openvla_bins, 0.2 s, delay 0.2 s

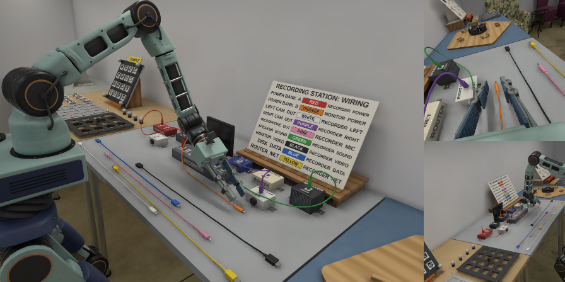R 71 154 907, 52 77 -37, -76 22 -61, 34. Base. Camera 533, 3 -93 -37

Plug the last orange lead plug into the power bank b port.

129 137 130 128 128 128 34 128 128 128
